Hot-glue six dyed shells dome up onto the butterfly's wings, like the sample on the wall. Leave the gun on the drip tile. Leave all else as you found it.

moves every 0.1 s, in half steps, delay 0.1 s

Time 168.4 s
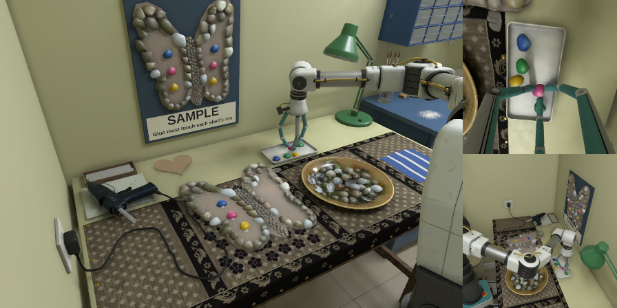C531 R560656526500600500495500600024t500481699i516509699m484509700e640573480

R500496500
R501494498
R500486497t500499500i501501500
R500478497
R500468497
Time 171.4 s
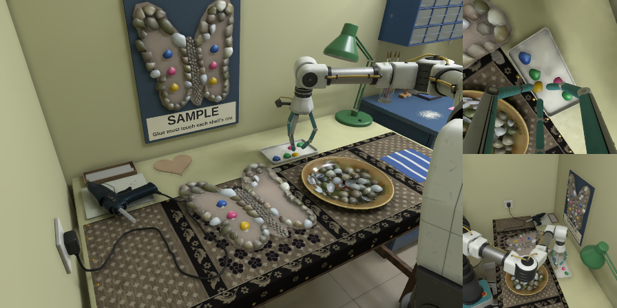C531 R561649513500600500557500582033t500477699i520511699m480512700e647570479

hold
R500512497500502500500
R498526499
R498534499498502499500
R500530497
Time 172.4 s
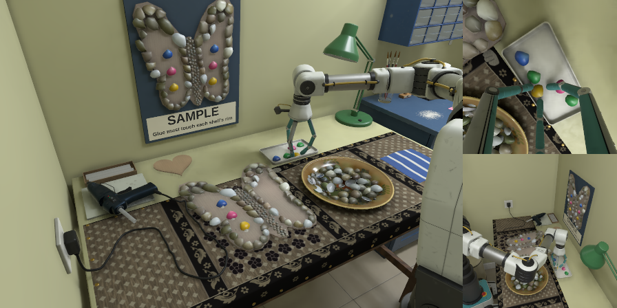C531 R561656513501600499558500582033t500477699i520511699m480512700e646573479

Rt500502500i498499500m503498500
Rt500504500i496498500m504497500
R500498497t500501500i499500500m501499500
Rt500501500i498499500m502499500
Rt500502500
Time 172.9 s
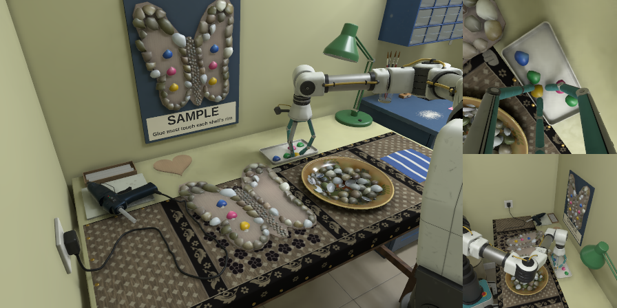C531 R561656513501600500558500582028t500479699i517510699m483510700e646573479

Rt500501500
Rt500501500i499499500m502499499
R507498501500498500500t500501500i499499500
R515498507502496501500
R522498511502494501500m501499500
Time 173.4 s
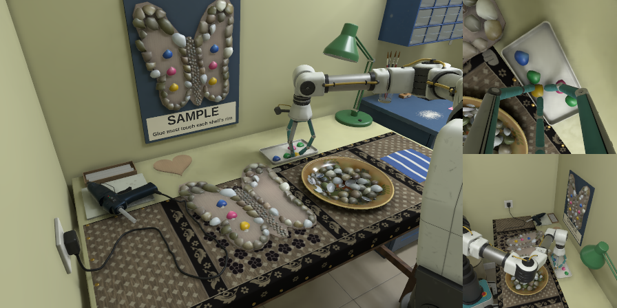C531 R562656513501600499557500582024t500481699i515509699m485509699e646573479

R522496511500494500500
R516496509
hold
hold
R501494498t500499500m499500500
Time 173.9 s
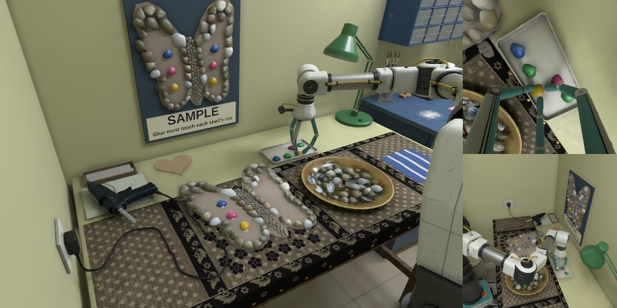C531 R565656516500600499555500584023t500481699i515509699m485509699e649572479

R500488497t500498500i501501500m499501500
R500480497t500497500i502501500m498501500
R500468497i504502500m497502500
R500462497m497501500
R500468497
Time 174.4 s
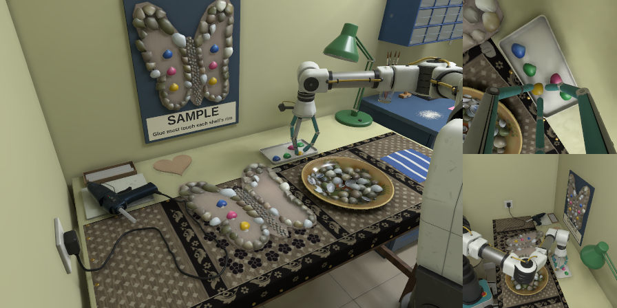C531 R565653516500600500555500584030t500478700i518510699m482511699e649572479

Ri501501500
R500490497
hold
hold
hold
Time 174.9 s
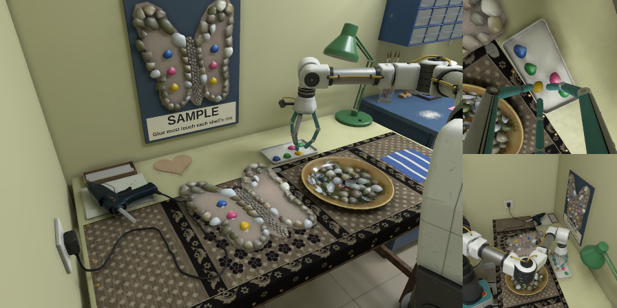C531 R565650516500600499555500584032t500478700i520511699m481511699e649571479

R497496503502494501500t500503499i497498499m503498499
R493496508502488501500t500507498i492495498m508495498
R490494515502478501500t500501500i498499500m502499500
R487494521500472500500t500497501i503502501m497502501
R487494528500466500500e474492506
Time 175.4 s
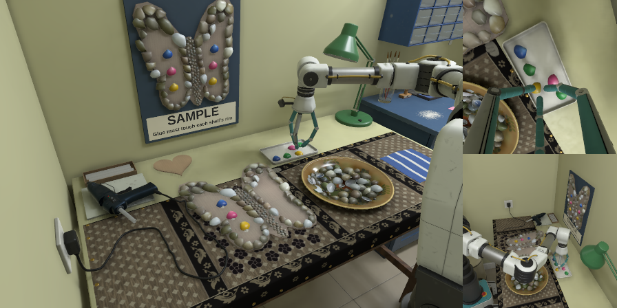C531 R564650518500600500548500587023t500481699i515509698m485508699e648571479

R484494531500462500500e468494507
R484494531503462500500
R485492527502466501500
R490494521502474501500
R493494515500480500500
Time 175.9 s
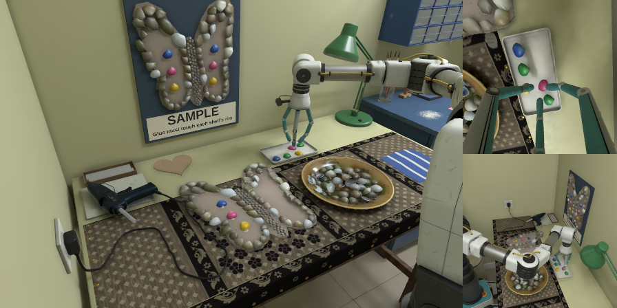C531 R561649524500600500526500597030t500479699i519511699m482510699e643570480

hold
hold
hold
hold
hold
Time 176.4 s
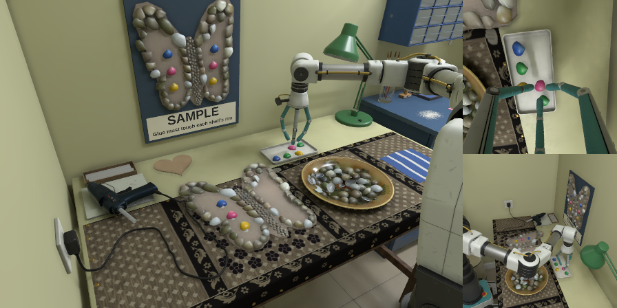C531 R561649526500600500519500598030t500479699i519511699m482510699e641570480

R498512499
R498526499502502501500
R498534499
R498530499
R500522497
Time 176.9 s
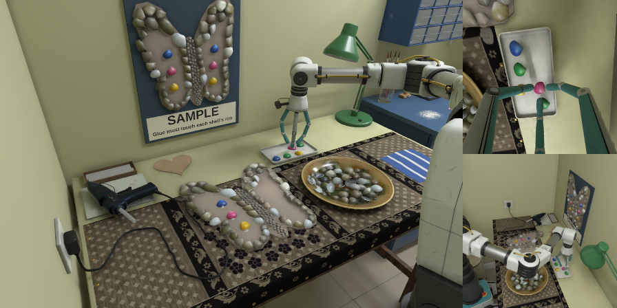C531 R560653526500600500520500598030t500479699i519511699m482510699e641571480

R500514497
R500508497
hold
hold
Rt500502500i498499500m502499500
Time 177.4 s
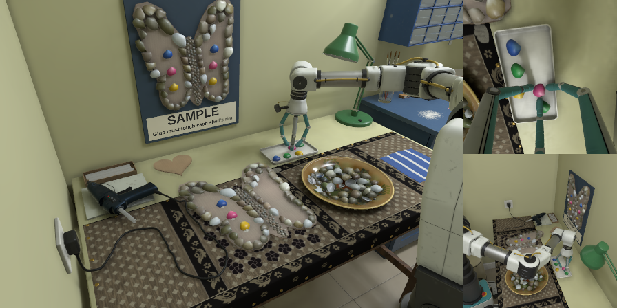C531 R560656526499600500520500598030t500479699i519511699m482510699e641573480

R501498496t500501500i499499500m501499500
Rt500501500i499499500m501499500
hold
Rt500501500i499500500m501499500
Rt500502500m501500500
